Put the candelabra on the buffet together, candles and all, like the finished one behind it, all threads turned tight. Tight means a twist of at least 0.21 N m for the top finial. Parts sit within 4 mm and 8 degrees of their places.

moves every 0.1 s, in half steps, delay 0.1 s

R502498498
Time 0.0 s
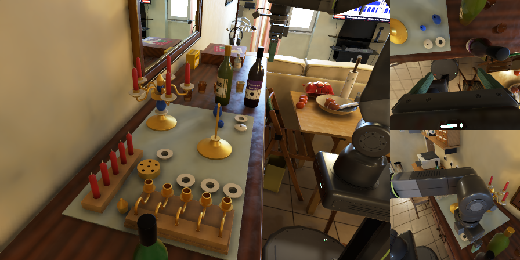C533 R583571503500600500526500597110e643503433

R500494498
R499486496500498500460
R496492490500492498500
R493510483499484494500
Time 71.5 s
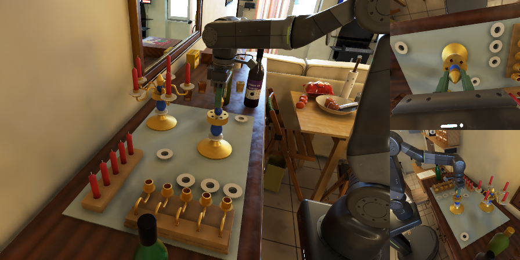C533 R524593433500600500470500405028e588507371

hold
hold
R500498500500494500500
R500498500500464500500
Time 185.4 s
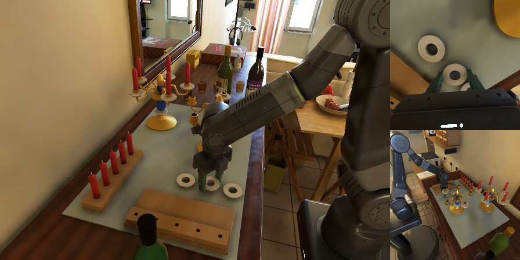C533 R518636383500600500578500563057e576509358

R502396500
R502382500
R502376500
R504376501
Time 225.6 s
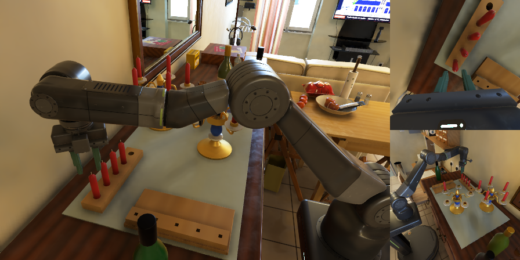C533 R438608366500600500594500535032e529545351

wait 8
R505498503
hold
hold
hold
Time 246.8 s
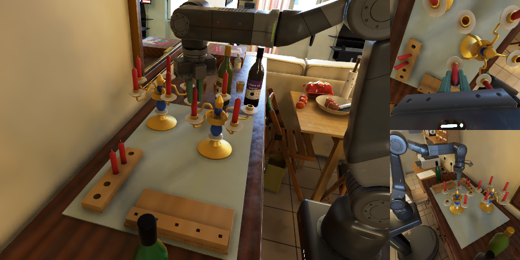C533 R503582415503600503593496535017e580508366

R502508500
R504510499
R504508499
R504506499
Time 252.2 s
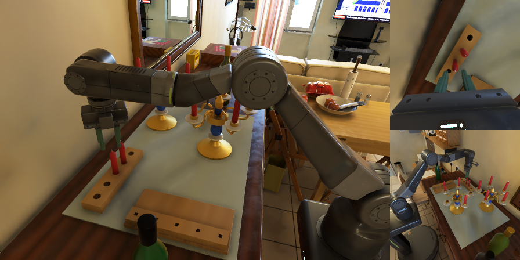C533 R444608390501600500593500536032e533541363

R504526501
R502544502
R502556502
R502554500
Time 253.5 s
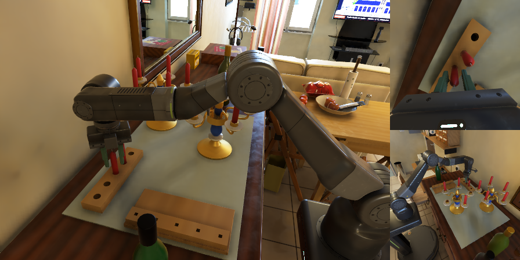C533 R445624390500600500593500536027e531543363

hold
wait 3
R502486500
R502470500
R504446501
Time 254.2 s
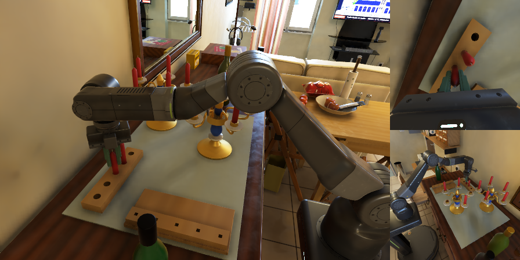C533 R444623390500600500593500536017e531543363

R505424503
R512404510
R522396521
R539402536
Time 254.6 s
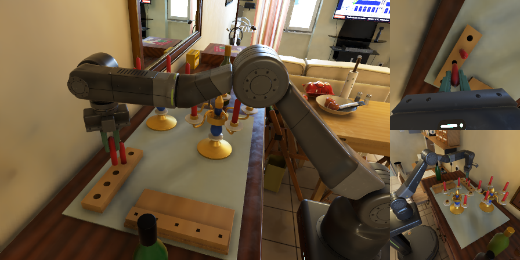C533 R445608391500600500593500536017e534540363

R551416550
R564436566500500498500
R574450576
R581460581500500498500
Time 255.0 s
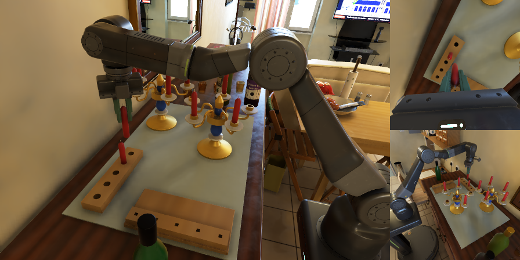C533 R454591399500600500593500536017e542532367

R584466583
R582470583500500498500
R582470583499500496500
R581468581
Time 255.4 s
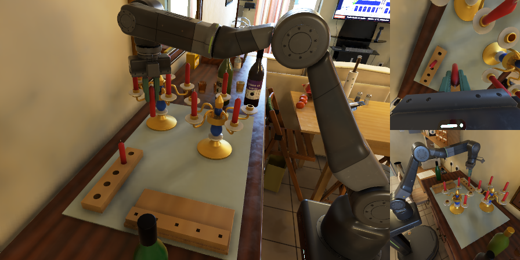C533 R473582420501600499593500536017e554524374

R581468581
R579470578
R574472572500500498500
R559480557
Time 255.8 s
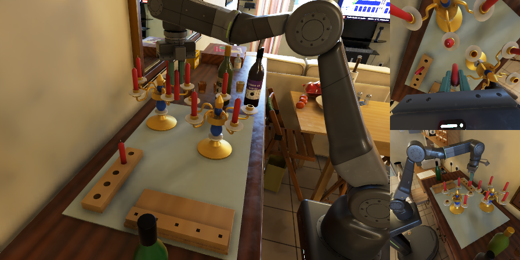C533 R491576437502600499593499536017e563520381

R542490541502500498500
R526506524
R516518511
R509516503
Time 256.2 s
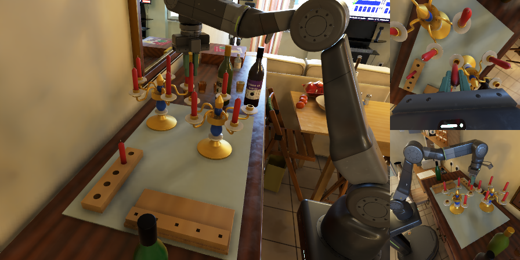C533 R500574447503600499593497536017e566519385

R502508500
R502504498
hold
hold
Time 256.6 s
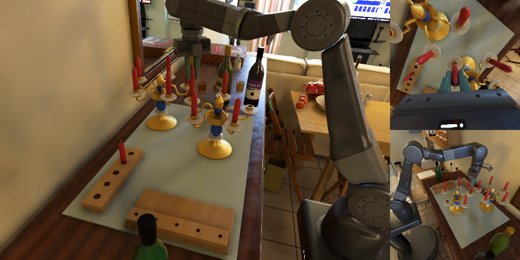C533 R501577448503600499593497536017e567519385

hold
hold
hold
R501498496
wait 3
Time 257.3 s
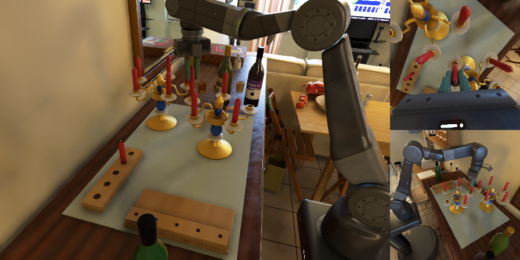C533 R501577448503600499593497536017e567519385

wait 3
R502500498
R502504498
R502506498498502500500
R502508498
R502508500500500500500
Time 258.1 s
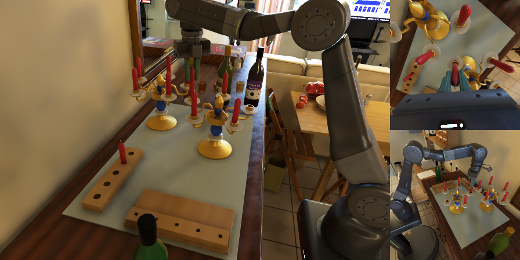C533 R501578448503600498594497535017e567519385

R502508498
R504508497
R504508497
R504508497
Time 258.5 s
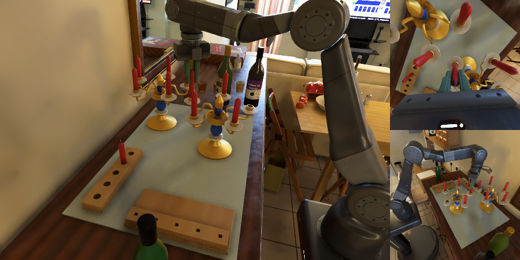C533 R501580448503600498594497535017e566519385

R502508498
R502508498
R502508498
R503508495
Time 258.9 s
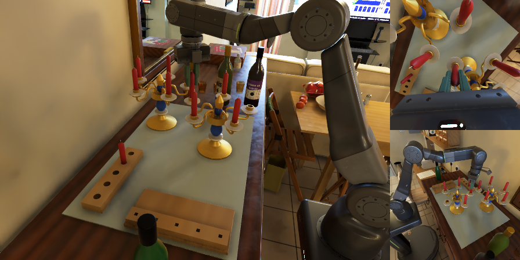C533 R501582448503600498594497535017e566519385

R503508495
R502506498
R502506498
hold
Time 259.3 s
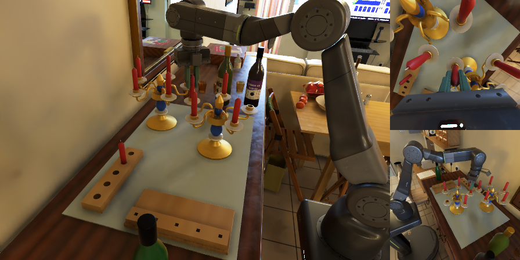C533 R501584448503600498594497535017e567519385

R504500497
hold
hold
hold
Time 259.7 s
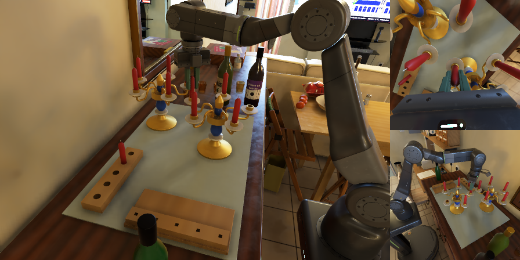C533 R502585448503600498594497535017e567519385

R502498498500500500512
hold
hold
hold
R502492498
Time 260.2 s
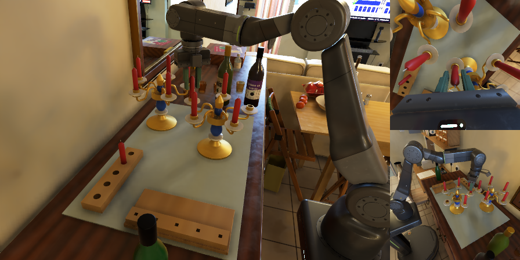C533 R502585448503600498594497535029e567519385

R502480498
R502460498
R502438498
R497424492
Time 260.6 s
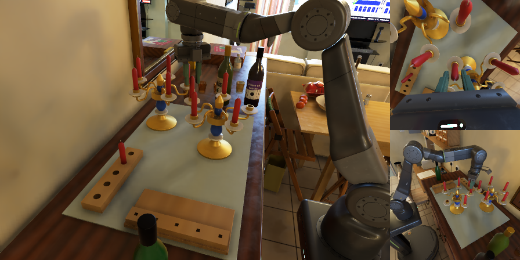C533 R501579448503600498594497535029e567519385

R489424486
R480440477500500500503
R469464471
R459494461
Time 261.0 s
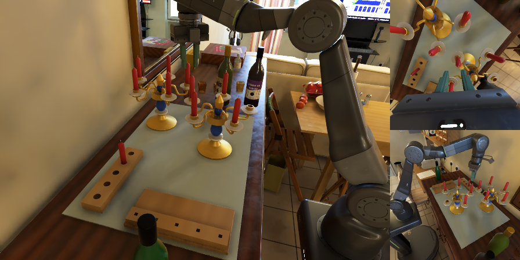C533 R498565445503600498594498535029e565519384

R447522450
R439542444500500502500
R434560438
R432568435500500502500
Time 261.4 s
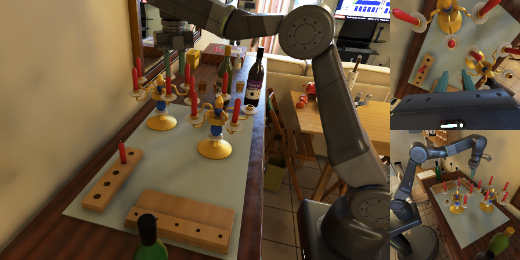C533 R485571434503600499594498535032e559522381

R430570435
R430568437500500502500
R432568437
R432570437501500504500
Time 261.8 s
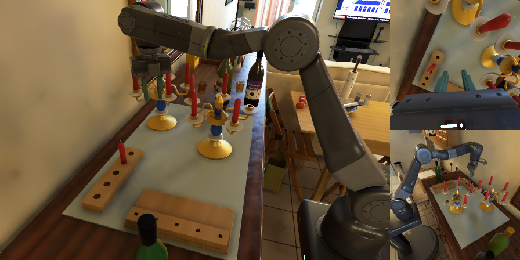C533 R469587421502600499594498535032e550527376

R430570437
R437564440
R444556449502500502500
R457542461
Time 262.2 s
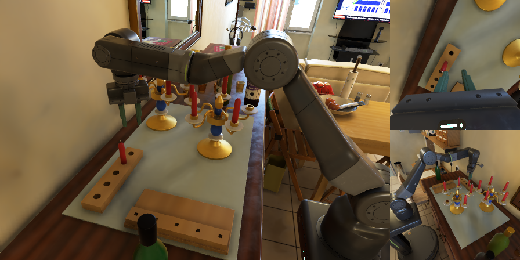C533 R456600409501600499594499535032e540535371

R469530471
R483518483
R492508489
R497502494
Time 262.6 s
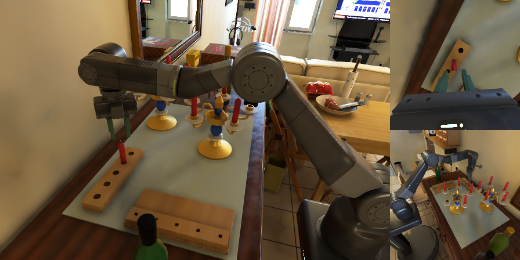C533 R448608402501600500594499535032e534540369

hold
hold
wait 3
R504498501
hold
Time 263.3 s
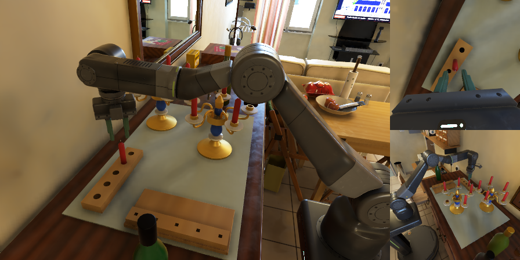C533 R448608402501600500594499535032e534541368

R502498502
hold
hold
hold
hold
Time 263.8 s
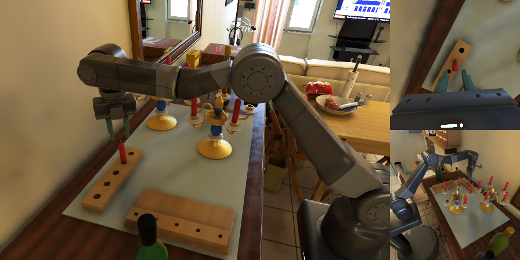C533 R448608402501600500594499535032e534541369

hold
R504512499498498502500
R504528499
R502544500
R500556498
R502554498
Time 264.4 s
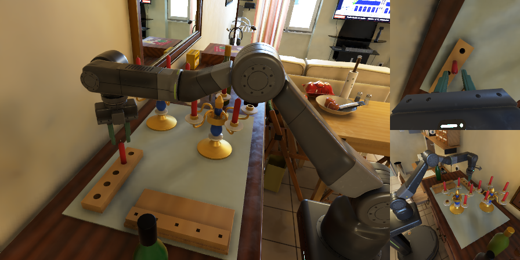C533 R448614402500600500593500536032e533541369

R504542499
R504524499
R502512500
R502504500
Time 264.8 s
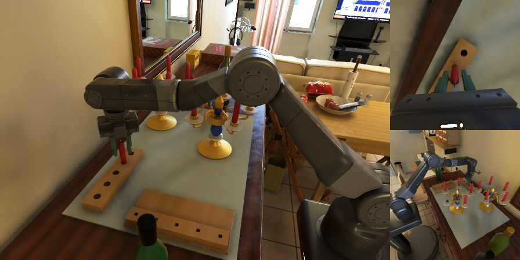C533 R448623402500600500593500536032e532543369

hold
R502498500500500500481
hold
hold
hold
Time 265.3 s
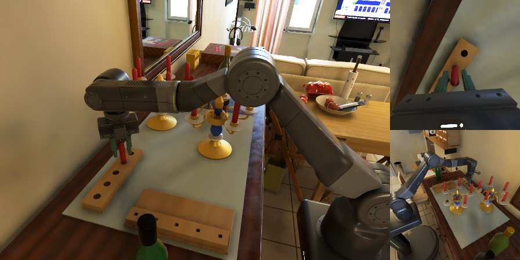C533 R448624402500600500593500536032e532543369

hold
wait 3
R502484500
R502466500
R504440501
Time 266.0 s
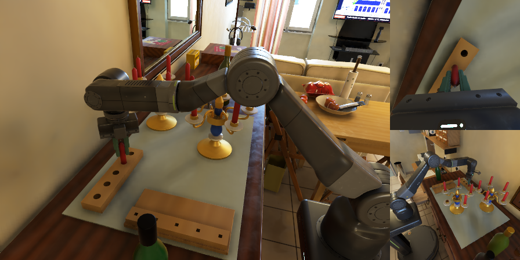C533 R448623402500600500593500536017e532543369

R511420504
R526412512
R545414523
R569426535500500502500
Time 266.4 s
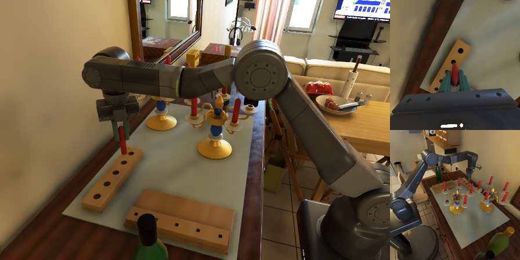C533 R450608403500600500593500536017e536538369

R589436545
R600440549
R602442551
R600444551
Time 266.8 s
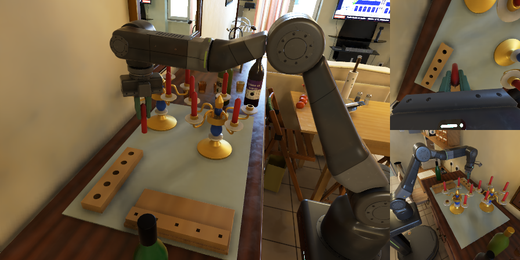C533 R468593412498600500593502536017e551525371

R602444551
R602444551
R602444551500500500500
R602444551
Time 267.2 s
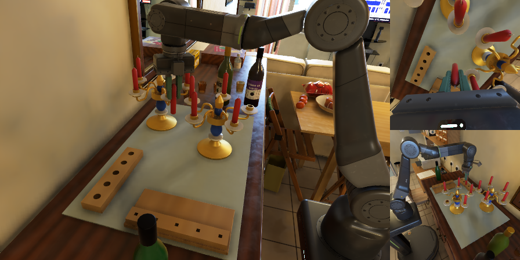C533 R487583422498600500593502536017e568514373

R602444551
R602444549502502500500
R604448547
R605462534500500502500
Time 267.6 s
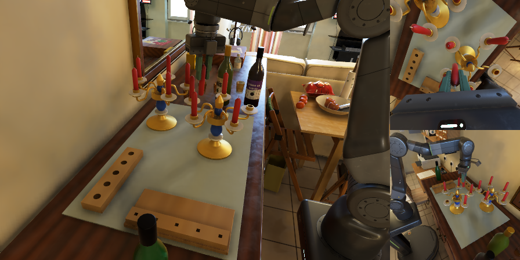C533 R512569435498600500593502535017e583509373

R607482518
R607506497
R604524482
R593532476
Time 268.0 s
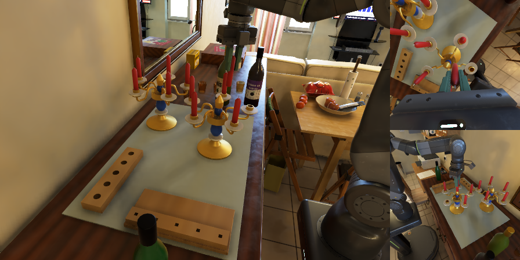C533 R535565439496600500593503535017e597504368

R575534477
R548536484
R525534492
R508524497
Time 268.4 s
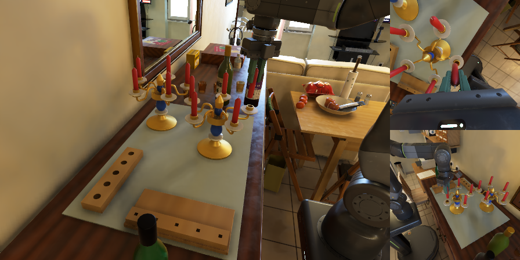C533 R551573435497600500593503535017e607502361

R502514498
hold
hold
hold
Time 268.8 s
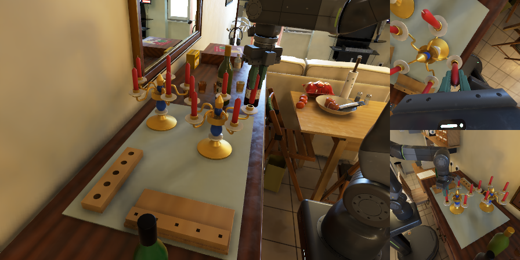C533 R553577434497600500593503535017e608502360

hold
hold
R497500496
hold
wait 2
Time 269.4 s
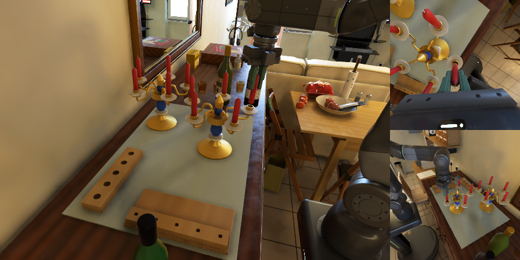C533 R552577434497600500593503535017e608502360

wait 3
R502502498
R502506500500500502500
R502508500
R502508500
R500508498
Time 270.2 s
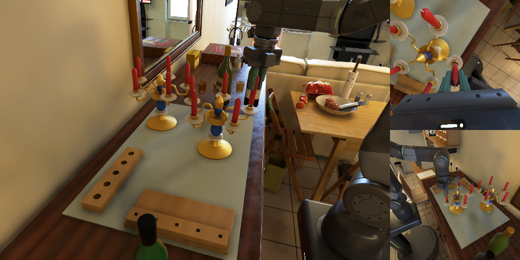C533 R552578434496600500593504535017e608502360

R500510498
R500510498
R502510498
R500508498
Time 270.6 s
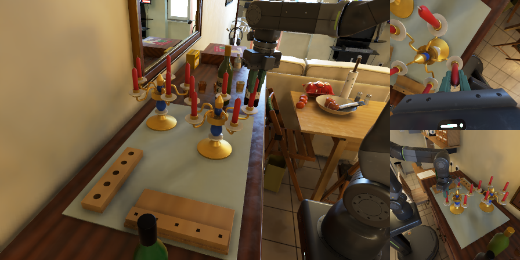C533 R552580434496600500593504535017e607502361

R500508500
R500510500
R500510498
R500510498
